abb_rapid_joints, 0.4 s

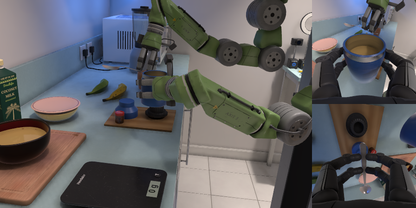R joints 6 -13 97 45 73 -148 -12, 545 -194 169, 28 19 -94, 26 93 26, 7, tips 18 -12 130, 18 11 130, -18 10 130, -18 -10 131. L joints 4 -1 45 74 113 -115 66, 542 -13 171, 13 -95 -27, -99 -14 0, 76, tips 19 46 146, 18 -46 146, -18 -47 147, -18 48 147. Torso joints 716. Base. Camera 745 843 437, -22 -91 -34, -97 22 4
T_ROB_R: MoveAbsJ [6.2,-13.1,96.7,44.8,73.5,-147.7,-11.8], vmax, fine, tool0;
T_ROB_R: g_MoveTo 7.1;
T_ROB_R: Set_thumb [18.4,-12.1,129.7];
T_ROB_R: Set_index [18.4,11.0,129.7];
T_ROB_R: Set_middle [-18.4,10.0,130.4];
T_ROB_R: Set_ring [-18.4,-10.0,130.6];
T_ROB_L: MoveAbsJ [3.9,-0.8,44.9,73.8,112.6,-114.9,65.8], vmax, fine, tool0;
T_ROB_L: g_MoveTo 76.1;
T_ROB_L: Set_thumb [18.6,46.4,146.4];
T_ROB_L: Set_index [18.4,-45.7,146.5];
T_ROB_L: Set_middle [-18.4,-47.1,146.6];
T_ROB_L: Set_ring [-18.4,47.8,146.7];
Set_torso [716.2];
Set_base [0.0,0.0,0.0];

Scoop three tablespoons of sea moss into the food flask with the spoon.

T_ROB_R: MoveAbsJ [22.3,-4.2,93.6,44.8,88.6,-154.9,26.4], vmax, fine, tool0;
T_ROB_R: g_MoveTo 0.0;
T_ROB_R: Set_thumb [18.4,-10.3,129.1];
T_ROB_R: Set_index [18.4,7.4,127.7];
T_ROB_R: Set_middle [-18.4,6.7,129.0];
T_ROB_R: Set_ring [-18.4,-5.4,128.2];
T_ROB_L: MoveAbsJ [-9.8,-0.4,45.3,71.5,105.7,-107.0,61.9], vmax, fine, tool0;
T_ROB_L: g_MoveTo 61.3;
T_ROB_L: Set_thumb [18.7,20.3,142.6];
T_ROB_L: Set_index [18.4,-2.8,135.5];
T_ROB_L: Set_middle [-18.4,-4.8,136.6];
T_ROB_L: Set_ring [-18.4,3.1,136.6];
Set_torso [715.1];
Set_base [-0.1,0.0,0.0];
